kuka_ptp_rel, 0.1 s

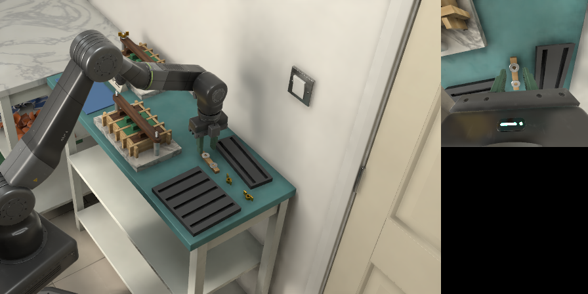R joints 16 48 64 0 68 -83, 622 -228 48, 0 0 -100, 92 -39 0, 36. Torso joints 399. Base. Camera -471 -981 1234, 63 40 -66, 59 -80 7

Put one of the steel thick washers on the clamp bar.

PTP_REL {A1 -0.06, A2 0.21, A3 0.24, A4 0.00, A5 -0.44, A6 0.06}
